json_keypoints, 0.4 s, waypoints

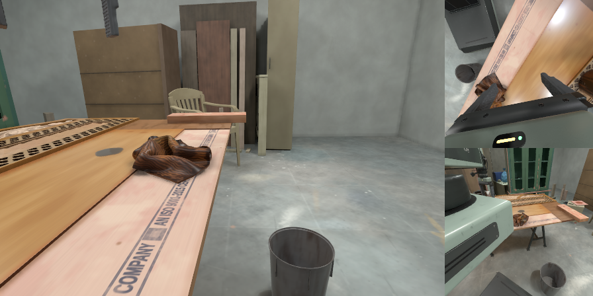R 489 390 957, 0 0 -100, 0 100 0, 110. Camera 98 457 881, 74 -62 -27, -65 -76 -2
{"arm": {"points": [488.9, 390.2, 1077.1, 489.3, 325.2, 957.1, 489.2, 455.2, 957.1]}}

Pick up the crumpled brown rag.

{"arm": {"points": [590.9, 260.6, 1076.9, 591.9, 195.1, 957.2, 591.8, 325.1, 956.6]}}
